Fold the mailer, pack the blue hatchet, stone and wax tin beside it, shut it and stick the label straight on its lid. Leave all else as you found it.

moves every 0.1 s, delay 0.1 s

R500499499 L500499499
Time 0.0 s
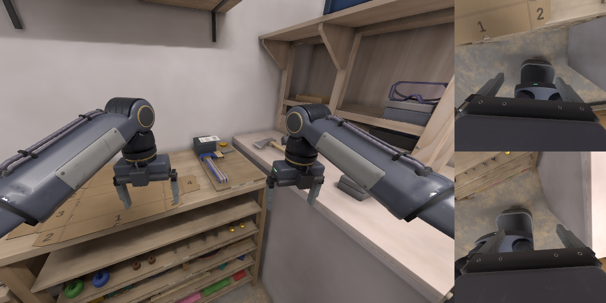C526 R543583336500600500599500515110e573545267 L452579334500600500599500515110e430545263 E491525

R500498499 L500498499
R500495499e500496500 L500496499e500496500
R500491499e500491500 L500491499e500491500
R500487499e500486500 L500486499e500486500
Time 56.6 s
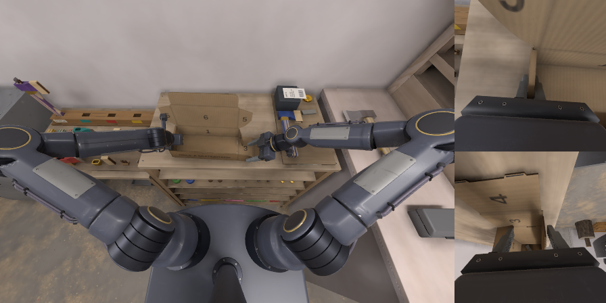C560 R524666344434574514488508401070e609572300 L439671366502583555600501494009e383580295 E501560

R477499523504504493500e462483524
R470500512504503488500e440465524
R473500504502502483500e426457518
R476501501500500479500e420459511
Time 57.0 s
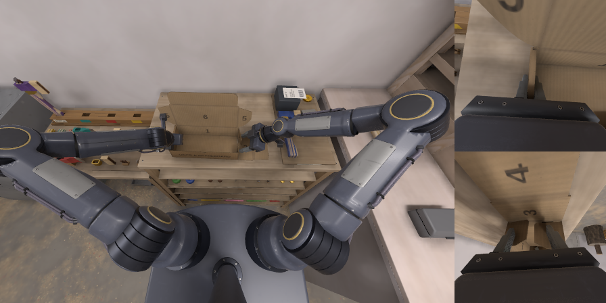C560 R515666356442579521484514402067e595566309 L438671365502583555600501496009e383580295 E501560

R477501501498500478516e419467505
R476501501498500478500
R479500501498500482500
R485499500499500488500
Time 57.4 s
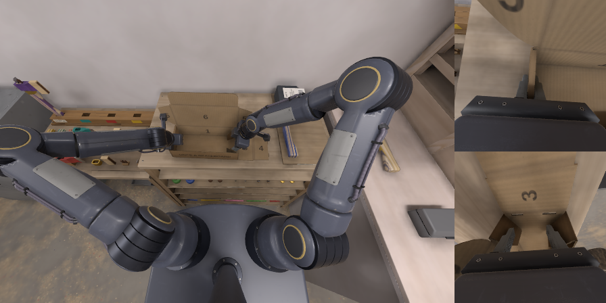C560 R506666357468593520489517402070e563552312 L439671365502583555600501495009e384580295 E501560

R494500499500500494500
R500499499
R511496498501500503483
R528491498502500510500
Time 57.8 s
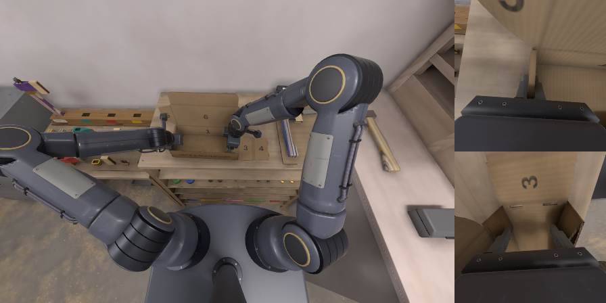C560 R502666357478596519491517402083e551550311 L439671365502583555600501495009e384580295 E501560

R543485497503501514500
R551481497504501515500
R550480497503501514500e573505471
R544482497502501512500e560508471
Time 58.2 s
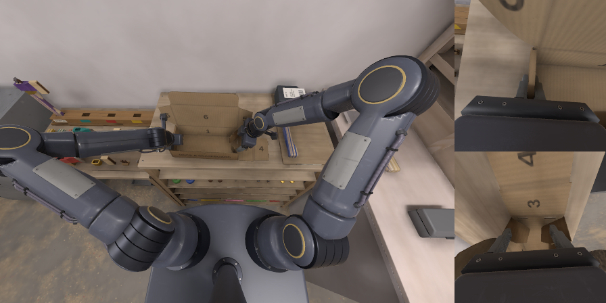C560 R516661356463590523487519403074e576550306 L439671365502583555600501495009e384580295 E501560

R530487497501500508500
R514494499
R503498499
hold
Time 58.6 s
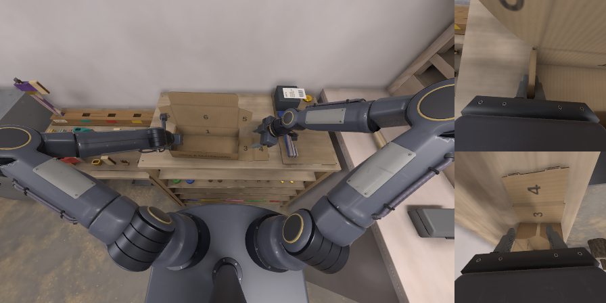C560 R529655356453585525484520403066e593552297 L439671366502583555600501494009e383580295 E501560

R500500499
hold
hold
R500500499
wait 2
R513498499497498502460
